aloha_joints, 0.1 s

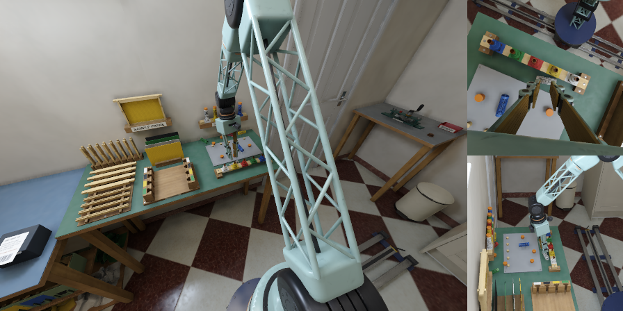R joints 5 42 101 -5 48 163, 749 -88 75, -19 -5 -98, -27 96 0, 29. Torso joints 160. Camera 59 179 710, 70 -28 -66, -37 -93 0
[0.090, 0.730, 1.763, -0.091, 0.838, 2.849, 0.17, 0.160]

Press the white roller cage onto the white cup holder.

[0.085, 0.755, 1.759, -0.095, 0.828, 2.875, 0.35, 0.161]
